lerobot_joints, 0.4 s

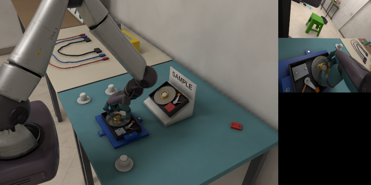R joints -36 50 -30 105 -123 -70 15, 386 159 25, 1 0 -100, -70 71 -1, 17, tips 17 24 107, 17 68 108, 6 45 63, -10 43 56, -22 42 51. Torso joints 676. Base. Camera 187 -552 668, 31 76 -58, 92 -38 -1
{"j1.pos": -36.0, "j2.pos": 50.0, "j3.pos": -30.4, "j4.pos": 105.2, "j5.pos": -122.8, "j6.pos": -70.5, "j7.pos": 15.4, "grip.pos": 18, "thumb_x.pos": 17.2, "thumb_y.pos": 23.8, "thumb_z.pos": 106.7, "index_x.pos": 17.0, "index_y.pos": 68.0, "index_z.pos": 108.0, "middle_x.pos": 6.4, "middle_y.pos": 44.5, "middle_z.pos": 63.4, "ring_x.pos": -10.1, "ring_y.pos": 43.2, "ring_z.pos": 56.3, "little_x.pos": -21.9, "little_y.pos": 42.1, "little_z.pos": 51.0, "t1.pos": 676.4, "forward.pos": 0.0, "left.pos": 0.0, "turn_left.pos": 0.0}

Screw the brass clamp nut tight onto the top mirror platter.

{"j1.pos": -34.6, "j2.pos": 41.7, "j3.pos": -28.8, "j4.pos": 126.9, "j5.pos": -79.2, "j6.pos": -49.3, "j7.pos": 29.3, "grip.pos": 2, "thumb_x.pos": 18.1, "thumb_y.pos": 34.3, "thumb_z.pos": 103.2, "index_x.pos": 19.0, "index_y.pos": 55.1, "index_z.pos": 102.1, "middle_x.pos": 6.4, "middle_y.pos": 44.5, "middle_z.pos": 63.3, "ring_x.pos": -10.3, "ring_y.pos": 42.8, "ring_z.pos": 56.6, "little_x.pos": -21.5, "little_y.pos": 42.1, "little_z.pos": 50.9, "t1.pos": 676.1, "forward.pos": 0.0, "left.pos": 0.0, "turn_left.pos": 0.0}
